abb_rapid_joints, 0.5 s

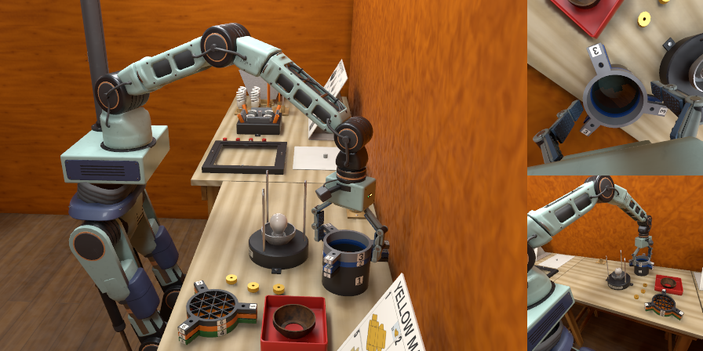R joints 24 61 -1 62 2 57 98, 614 -272 92, 0 0 -100, -83 56 0, 138. Torso joints 418. Base. Camera 505 -1315 718, -7 92 -39, 100 7 -1
MoveAbsJ [24.4,61.5,-1.3,61.6,1.6,57.0,98.1], vmax, fine, tool0;
g_MoveTo 137.8;
Set_torso [417.6];
Set_base [0.0,0.0,0.0];

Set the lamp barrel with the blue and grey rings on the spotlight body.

MoveAbsJ [24.1,62.0,-1.5,62.2,1.6,55.5,98.3], vmax, fine, tool0;
g_MoveTo 97.8;
